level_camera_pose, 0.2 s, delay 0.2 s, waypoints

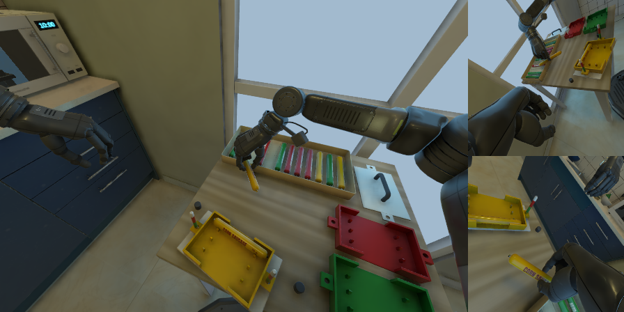R 50 387 348, 7 100 6, -98 8 -21, 6, tips 15 32 124, 16 62 125, 6 45 62, -10 42 56, -22 42 51. L -322 280 268, 0 100 0, -91 0 -42, 17, tips 15 -30 124, 21 -63 125, 5 -63 125, -12 -63 122, -27 -65 109. Base. Head -3 35. Camera 1272, 1 70 72, 100 -1 0
R512597337507600506402508479006t500500500i500500500m500500500r500500500l500500500 L420570317500600500409500458017t500500500i500500500m500500500r500500500l500500500 B500500500 E500500

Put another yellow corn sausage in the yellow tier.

R508598317509599508413512452000t501512496i502488496m500499501r499500501 L420570317500600500409500458018i499500500l500501500 E504495
